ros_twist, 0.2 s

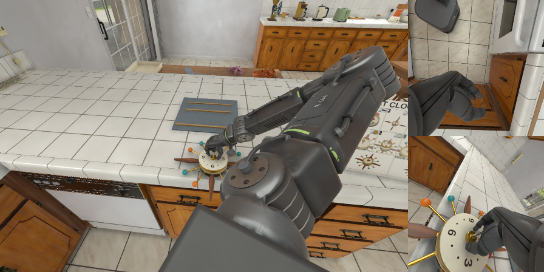R 272 -494 68, 0 0 -100, 100 -1 0, 16, tips 12 19 105, 13 59 106, 5 36 60, -8 33 53, -18 33 48. L 382 714 170, 28 85 -44, 16 41 90, 21, tips 10 -18 104, 17 -47 105, 0 -56 107, -8 -34 51, -18 -31 46. Base. Head -62 43. Camera 91 -73 605, 35 -64 -68, -88 -47 0

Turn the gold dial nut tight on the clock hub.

right_twist: {linear: {x: -0.002, y: 0.000, z: 0.001}, angular: {x: 0.00, y: 0.00, z: 0.00}}
right_gripper: {position: 0.015}
right_thumb: {thumb_x: 0.000, thumb_y: 0.000, thumb_z: 0.000}
right_index: {index_x: 0.000, index_y: 0.000, index_z: 0.000}
right_middle: {middle_x: 0.000, middle_y: -0.001, middle_z: 0.007}
right_ring: {ring_x: 0.000, ring_y: 0.000, ring_z: 0.000}
right_little: {little_x: 0.000, little_y: 0.000, little_z: 0.000}
left_twist: {linear: {x: -0.002, y: 0.000, z: 0.001}, angular: {x: 0.00, y: 0.00, z: 0.00}}
left_gripper: {position: 0.021}
left_thumb: {thumb_x: 0.000, thumb_y: 0.000, thumb_z: 0.000}
left_index: {index_x: 0.000, index_y: 0.000, index_z: 0.000}
left_middle: {middle_x: 0.000, middle_y: 0.000, middle_z: 0.000}
left_ring: {ring_x: 0.000, ring_y: 0.000, ring_z: 0.000}
left_little: {little_x: 0.000, little_y: 0.000, little_z: 0.000}
cmd_vel: {linear: {x: 0.000, y: 0.000}, angular: {z: 0.00}}
head: {pan: 0.00, tilt: 0.00}
